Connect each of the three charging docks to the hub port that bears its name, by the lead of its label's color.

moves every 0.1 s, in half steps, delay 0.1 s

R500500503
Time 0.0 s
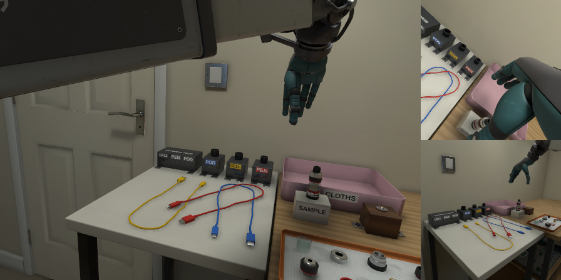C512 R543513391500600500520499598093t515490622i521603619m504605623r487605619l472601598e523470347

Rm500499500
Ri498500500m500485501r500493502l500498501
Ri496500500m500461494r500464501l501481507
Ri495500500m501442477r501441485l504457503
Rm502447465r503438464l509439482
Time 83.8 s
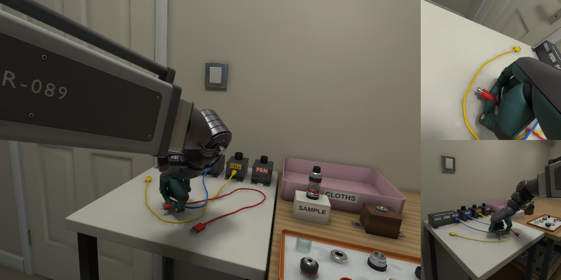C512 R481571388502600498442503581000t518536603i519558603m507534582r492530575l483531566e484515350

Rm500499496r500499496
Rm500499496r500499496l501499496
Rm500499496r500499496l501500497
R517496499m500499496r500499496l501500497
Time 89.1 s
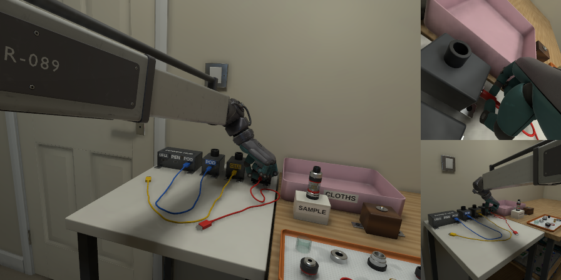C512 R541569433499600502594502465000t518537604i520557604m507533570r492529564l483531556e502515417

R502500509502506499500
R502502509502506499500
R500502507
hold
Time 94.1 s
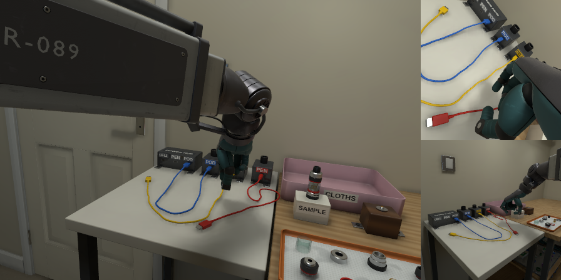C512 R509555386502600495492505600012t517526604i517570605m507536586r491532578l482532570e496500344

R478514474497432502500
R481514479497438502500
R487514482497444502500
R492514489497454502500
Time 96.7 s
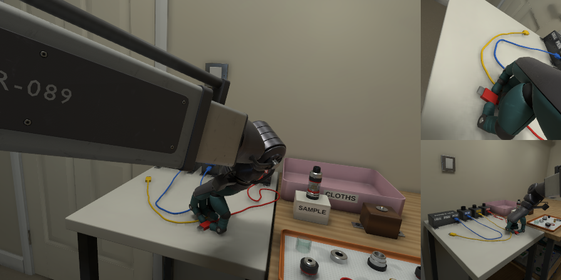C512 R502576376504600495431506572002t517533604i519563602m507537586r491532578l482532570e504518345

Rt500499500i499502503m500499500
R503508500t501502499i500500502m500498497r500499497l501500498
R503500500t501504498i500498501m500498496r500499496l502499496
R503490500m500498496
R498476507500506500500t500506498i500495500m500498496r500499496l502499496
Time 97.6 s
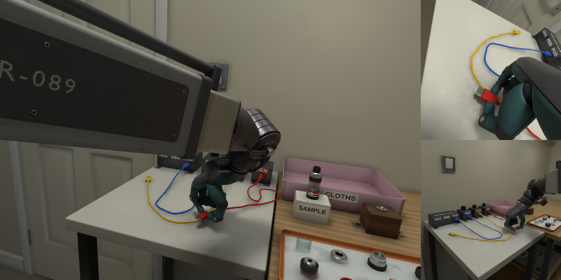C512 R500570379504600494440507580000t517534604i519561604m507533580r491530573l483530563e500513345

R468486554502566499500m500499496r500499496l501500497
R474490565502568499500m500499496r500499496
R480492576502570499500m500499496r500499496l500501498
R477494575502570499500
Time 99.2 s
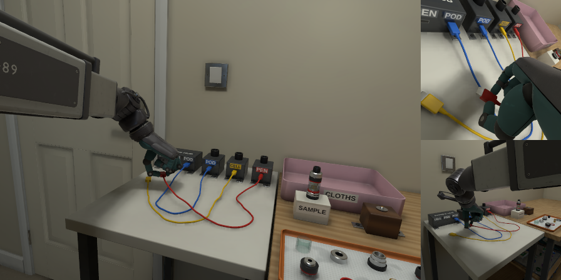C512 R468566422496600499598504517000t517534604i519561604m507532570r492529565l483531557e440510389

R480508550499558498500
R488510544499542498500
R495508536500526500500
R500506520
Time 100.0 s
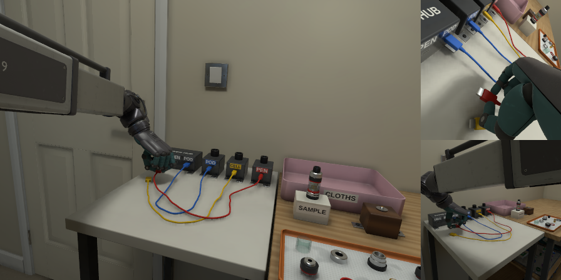C512 R463568435497600501595504470000t517534605i519561604m507533570r492529564l483531557e435513414

hold
R503500500i501494496
hold
R503500500
hold
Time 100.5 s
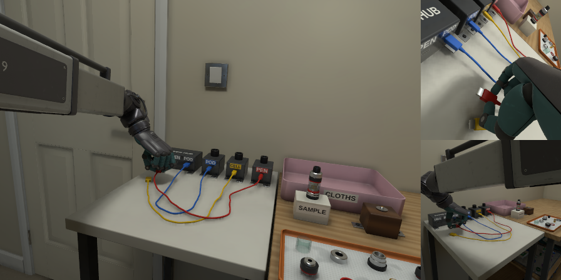C512 R463568435496600501596504471000t517534605i519561603m507533570r492529564l483531557e435513414

hold
R511502527502508506500t502509495i502491495m500500501
R520504553504514512500t502512494i502489494
R525506569504512512500
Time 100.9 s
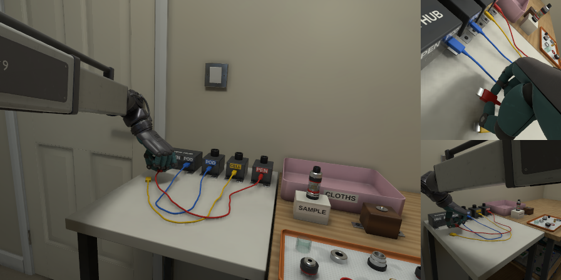C512 R464568438494600502594507467000t517534605i519560603m507533570r492529564l483531557e437513416

R523504570502508509500t502513494i502489494
R519502558501504504500m500500499
R513502540
R507500520
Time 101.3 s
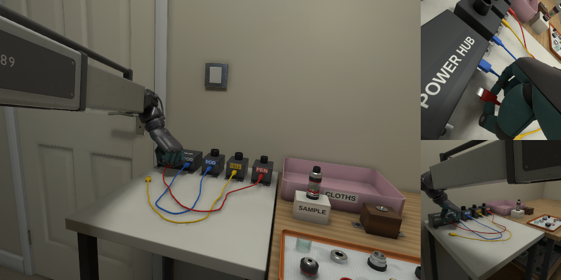C512 R468569452489599504592512462000t517534605i519560603m507532570r492529564l483531557e444513431

hold
hold
hold
R504502505502500499500
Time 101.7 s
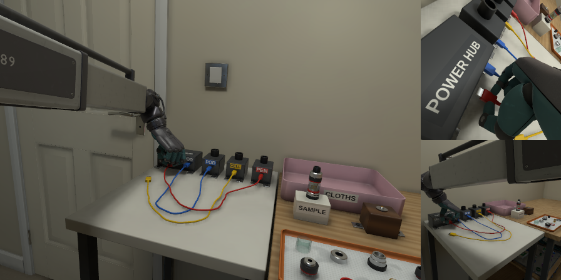C512 R469569453489599504592512462000t517534605i519560603m507532570r492529564l483531557e445513433

R506502508
R507500510
R504500509
R503500508502500499500
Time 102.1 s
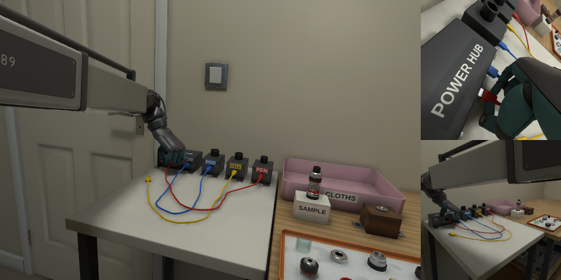C512 R470569455489599505592512463000t517534605i519560603m507532570r492529564l483531557e445513434

R503500508502502499500
R502500506502502499500
R502500506502502499500
R503502508502502499500
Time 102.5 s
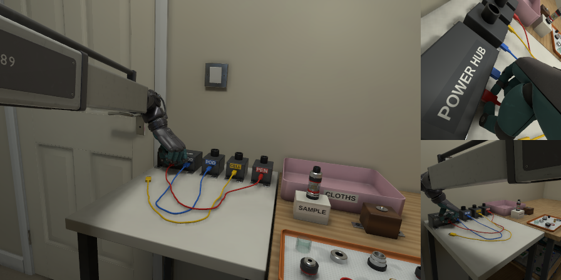C512 R470569456490599506592511462000t516534605i519560603m507532570r492529564l483531557e445513436

R504502509502502499500
hold
hold
hold
R502500506497502502500t505519489i503485490m500500501
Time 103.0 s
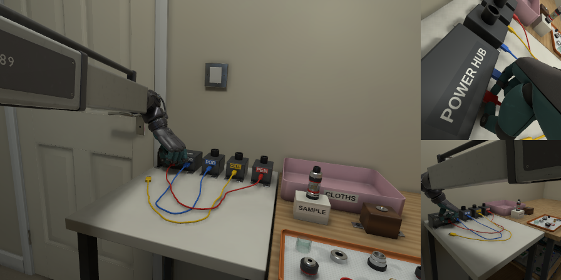C512 R470569457491599507591511461000t515534605i519560603m507532570r492529564l483531557e445513436

R502500506496502505500t506521487i504483488
R503500508499502506500t506522486i504482487
R503500510502502506500
R504502512503502508500
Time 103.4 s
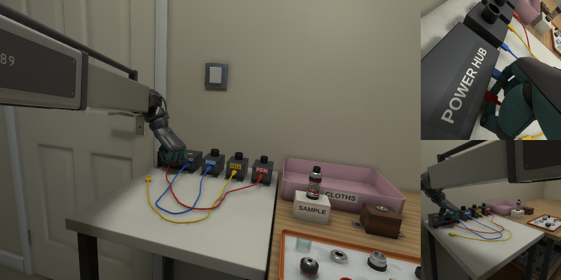C512 R470569457489599506590513459000t516535605i519560603m507532570r492529564l483531557e446513437

R507502512503500508500
R505502514500500500500
R505502514497500490500
R505502514495500484500
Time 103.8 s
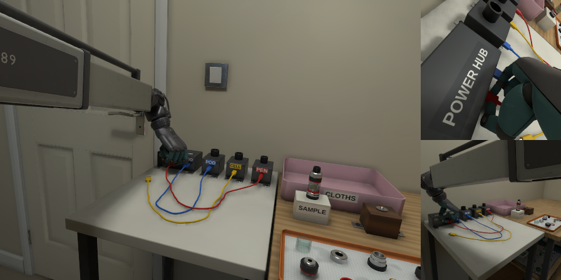C512 R470569457486599508590516459000t515535605i519560603m507532570r492529564l483531557e447512437

R505502514495500486500
R504502515
R505502514501500504500t506521485i504482488m500500499
R506502515502500509500
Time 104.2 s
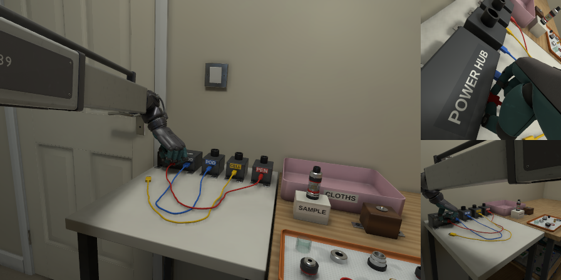C512 R470569458495600506590507458000t514535605i519560603m507532570r492529564l483531557e444514439

R506504515500500507500
hold
hold
R502502503t505516490i503486491l501500500
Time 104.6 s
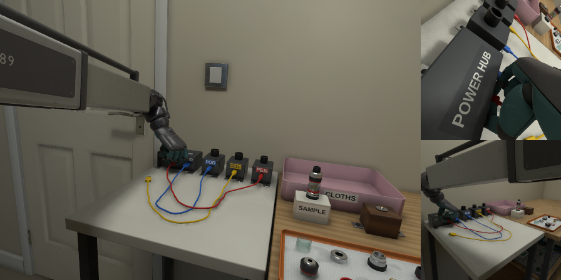C512 R470569459490599507590512458000t513535604i519560603m507532570r492529564l483531557e446513440

R500502500t502506497i501495497r500500499l501500500
Rt500499500i500501500r500500501l500500501
R501502502r500500501l500500501
Rt500499500r499500500
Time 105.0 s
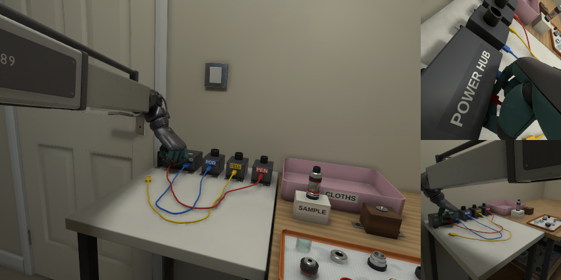C512 R470569459490599507590512458000t513535605i519561603m507532570r492529565l483531556e446513439

R502498499t500499500i500501500r500500499
R501490494t500496500i499502501
R497480490t500492499i499507501m500500505r500500503l500500503
R493466478t503491499i499507501m500501511l500499506
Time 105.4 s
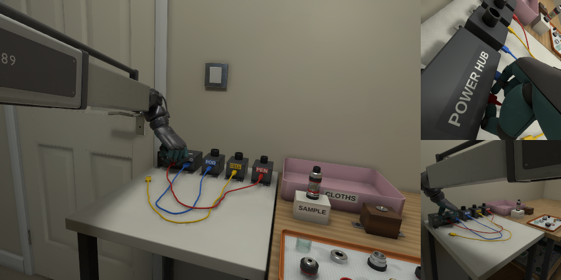C512 R470568458490599506590512458002t513532605i518564604m507532570r492529565l483531557e446512439

R488454464500498500500t503495500i499505501m499503513r499502509l499501507
R478448444500488500500t503499500m499502510l500500507
R468450429499476498500t502501500m500501503r499502506l500502508
R458462419498458497500m500501503r500501505
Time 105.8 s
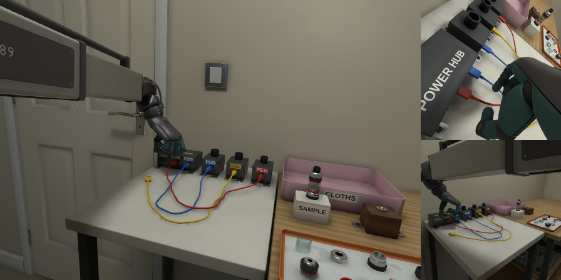C512 R466558449490599506592511463012t516525604i517570605m506534583r491530574l482531565e443505430

R455480418498444497500m500501503r500501503l500501502
R461500432496444498500l500501502
R470514447498450497500m500501503l500501502
R480524467498460497500m500501502
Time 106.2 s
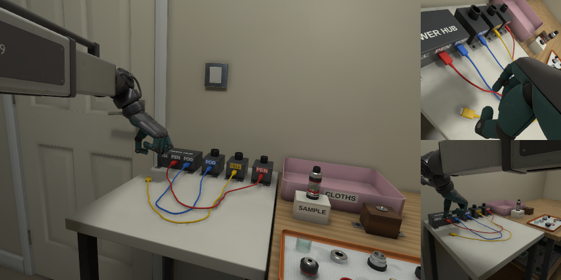C512 R457555432492600501600508501012t517526604i517570605m506535585r491532578l482532569e434500406

R488526481499470498500
R495518494500482500500l500500501
R500506500500494500500
hold
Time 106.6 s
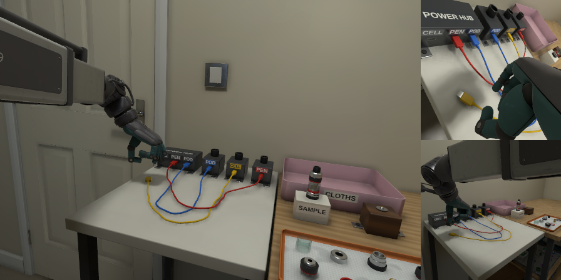C512 R455559429493600498598507520012t517526604i517570605m506536587r491532578l482533570e431504395

R503500500
R503504500
R502526509
R499550516500502500500
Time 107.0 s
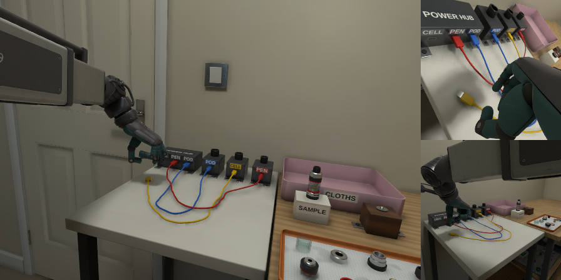C512 R455560429493600499598507519012t517526604i517570605m506536587r491532578l482532570e431505396

R499564516
R501566512
R502552506
R501534502
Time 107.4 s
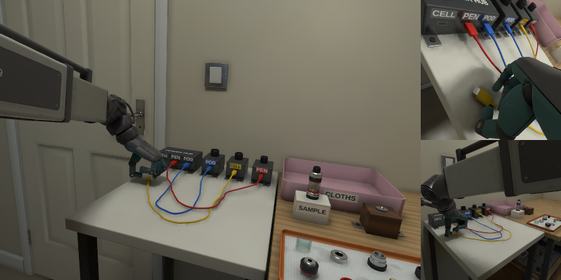C512 R455573432493600498598507519012t517526604i517570605m506536587r491532578l482532570e431515399

R501518502
hold
R498512501i499501503
Ri499501504
Rt500502500i499502504
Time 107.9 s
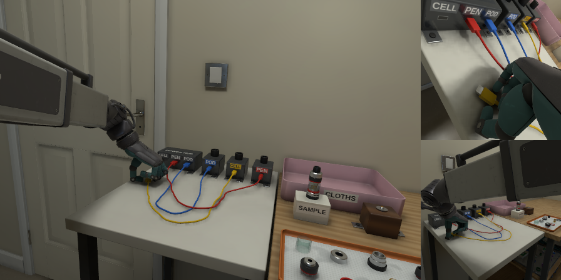C512 R455575432494600499598506518011t517526604i518568603m506536587r491532578l482532570e431518399

Rt500505500i500498503
hold
Rt500504500
Rt500503500i500498502
Ri500498502
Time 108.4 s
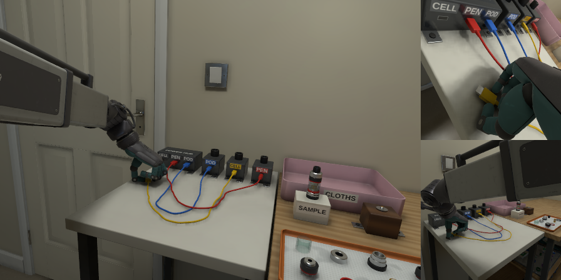C512 R455575432494600499598506518005t517531604i518565602m506536587r491532578l482532570e431518399

Rt500502500
Rt500502500i500498502
Rt501503500i500498502
Rt501500499i500501502m500500499r500499499
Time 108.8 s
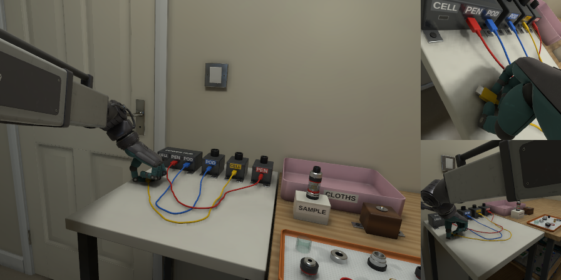C512 R455576432494600499598506518001t517533604i519562602m506536587r491532578l482532570e431518399

Rt501502498i500499501m500499497r500499497l501499498
Rt501504498i500498501m500498496r500499496l502499496
Rm500498496r500499496
Rt500505498i500496501m500498496r500499496l502500496
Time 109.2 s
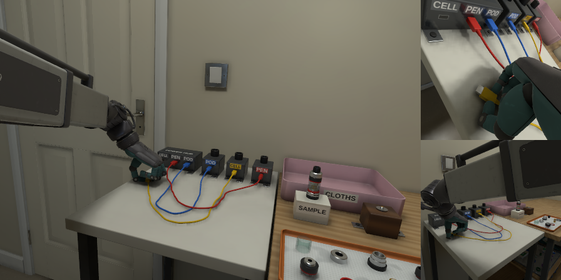C512 R455576432494600499598506518000t518534603i519562601m506535584r491531576l483531567e431519399

Rm500498496r500499496l501499496
Rt500505498m500499496r500499496l501499496
R498506501m500499496r500499496l501499496
R498498501m500499496r500499496l501500496
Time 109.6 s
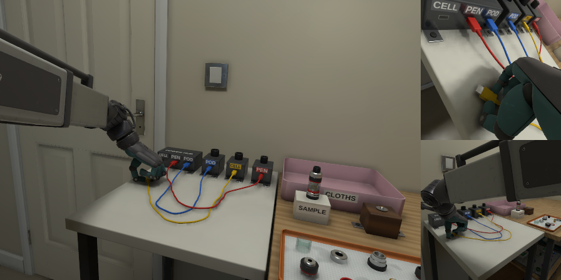C512 R455576432494600499598506518000t518534603i519561602m507533579r492530572l483530562e431519399

R498488501498502501500m500499496r500499496
R497480502498508501500i501495499m500499496r500499496l500500498
R496476505500518500500m500499496r500500496l500500498
R494480509500530497500
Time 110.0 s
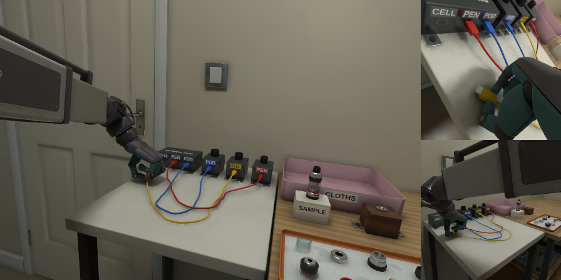C512 R454573432493600499599507514000t518534604i519562604m507532574r492529568l483530559e430516400

R492482516500538497500i501495497m500500497r500500496l500501499
R490486520500542497500
R492490519498542497500
R495494519498536497500m500501498r500500498
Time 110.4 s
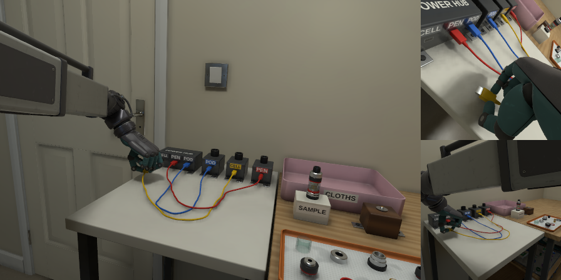C512 R452569435495600501599505486000t517534604i519562603m507531571r492529565l483531557e427514409

R499496518499526498500
hold
hold
R503500500500500500500
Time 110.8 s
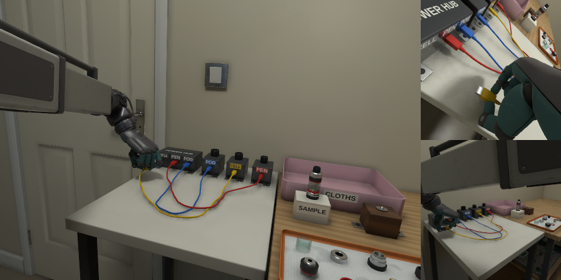C512 R452568438497600501596503471000t517534604i519562603m507532569r492529564l483531556e426513417

hold
R504500505t501506497i501494497m500500501
R509502526502506503500t501510495i502490494l501500501
R516504551502510506500i502489494
R522504566501510504500t501512495i502488494
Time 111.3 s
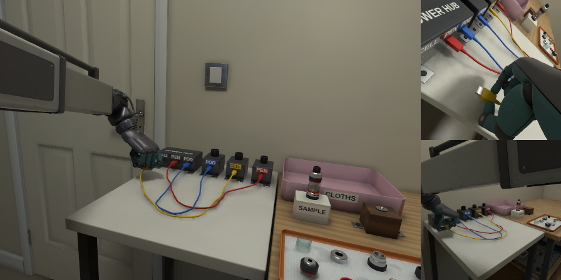C512 R452568440496600502595504469000t517534604i519561603m507532570r492529564l483531556e427513420

R522504569501506502500t501512494i501489494
R518502557
R515502539
R509500518
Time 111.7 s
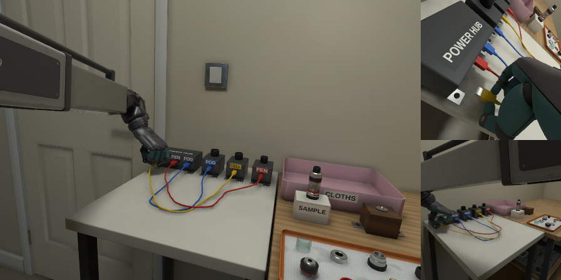C512 R456569454494600502593506464000t517534605i519560603m507532570r492529564l483531557e431514434

R504500505
hold
hold
R504502505502504503500
